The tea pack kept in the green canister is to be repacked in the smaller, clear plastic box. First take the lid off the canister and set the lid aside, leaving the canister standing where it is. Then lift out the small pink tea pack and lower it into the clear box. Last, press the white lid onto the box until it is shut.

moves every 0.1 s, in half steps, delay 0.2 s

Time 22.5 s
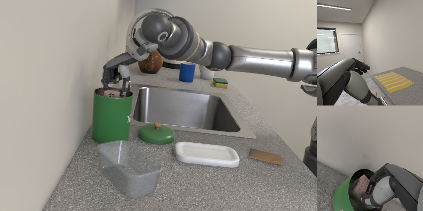C517 R477557461504600499403504523016t513519605i512559606m505536561r492534554l482533549e551535512 L667518433430567474504540592081t513510603i518411604m503410605r489410602l476412586e766530436

R500444500
R500458500
R500480500
hold
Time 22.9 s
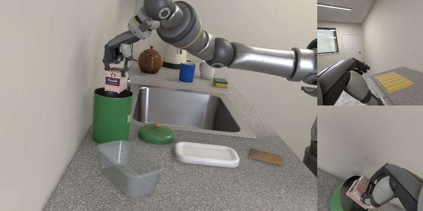C517 R477545461504600499403504523016t513519605i512559606m505536561r492534554l482533549e551532507 L667518433430567474504540592081t513510603i518411604m503410605r489410602l476412586e766530436

hold
hold
hold
hold
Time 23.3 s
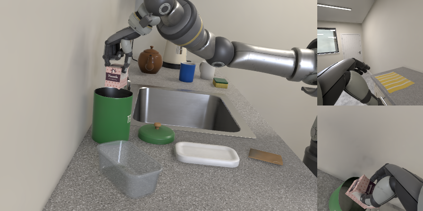C517 R477544461504600500403504523016t513519605i512559606m505536561r492534554l482533549e551532507 L667518433430567474504540592081t513510603i518411604m503410605r489410602l476412586e766530436

hold
hold
hold
hold
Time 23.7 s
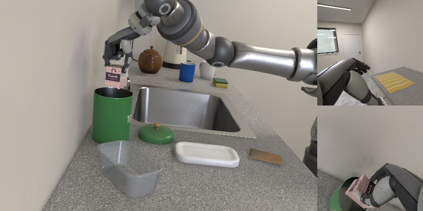C517 R477544461504600500403504523016t513519605i512559606m505536561r492534554l482533549e551532507 L667518433430567474504540592081t513510603i518411604m503410605r489410602l476412586e766530436

hold
hold
hold
hold
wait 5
